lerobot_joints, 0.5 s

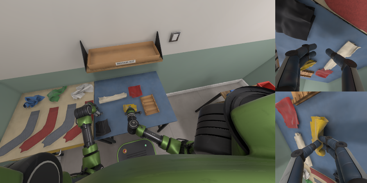R joints -51 -18 104 -68 -55 -99, 419 -26 856, 50 -1 -87, -86 6 -50, 0, tips 0 -8 145, 12 2 146, -12 3 147. L joints 7 -12 115 3 -61 -162, 464 229 891, 8 -24 -97, 94 34 0, 24, tips 0 21 146, 12 -20 146, -12 -20 146. Torso joints 699. Base. Camera 98 -16 1690, 51 -12 -85, -23 -97 0
{"right_j1.pos": -50.5, "right_j2.pos": -17.9, "right_j3.pos": 104.5, "right_j4.pos": -67.9, "right_j5.pos": -54.6, "right_j6.pos": -98.9, "right_grip.pos": 0, "right_thumb_x.pos": 0.0, "right_thumb_y.pos": -7.8, "right_thumb_z.pos": 144.6, "right_index_x.pos": 11.5, "right_index_y.pos": 2.1, "right_index_z.pos": 146.3, "right_middle_x.pos": -11.5, "right_middle_y.pos": 3.2, "right_middle_z.pos": 147.1, "left_j1.pos": 7.0, "left_j2.pos": -12.0, "left_j3.pos": 115.3, "left_j4.pos": 3.1, "left_j5.pos": -61.5, "left_j6.pos": -162.4, "left_grip.pos": 19, "left_thumb_x.pos": 0.0, "left_thumb_y.pos": 20.8, "left_thumb_z.pos": 145.7, "left_index_x.pos": 11.5, "left_index_y.pos": -19.8, "left_index_z.pos": 146.3, "left_middle_x.pos": -11.5, "left_middle_y.pos": -20.4, "left_middle_z.pos": 146.5, "t1.pos": 698.7, "forward.pos": 0.0, "left.pos": 0.0, "turn_left.pos": 0.0}

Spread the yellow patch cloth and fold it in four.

{"right_j1.pos": -55.1, "right_j2.pos": -19.0, "right_j3.pos": 99.5, "right_j4.pos": -72.2, "right_j5.pos": -56.7, "right_j6.pos": -90.1, "right_grip.pos": 0, "right_thumb_x.pos": 0.0, "right_thumb_y.pos": 19.2, "right_thumb_z.pos": 128.2, "right_index_x.pos": 11.5, "right_index_y.pos": -19.7, "right_index_z.pos": 133.6, "right_middle_x.pos": -11.5, "right_middle_y.pos": -19.7, "right_middle_z.pos": 134.1, "left_j1.pos": 7.0, "left_j2.pos": -12.0, "left_j3.pos": 115.3, "left_j4.pos": 3.1, "left_j5.pos": -61.4, "left_j6.pos": -162.4, "left_grip.pos": 19, "left_thumb_x.pos": 0.0, "left_thumb_y.pos": 21.6, "left_thumb_z.pos": 145.9, "left_index_x.pos": 11.5, "left_index_y.pos": -19.6, "left_index_z.pos": 146.3, "left_middle_x.pos": -11.5, "left_middle_y.pos": -20.3, "left_middle_z.pos": 146.2, "t1.pos": 698.7, "forward.pos": 0.0, "left.pos": 0.2, "turn_left.pos": 0.0}
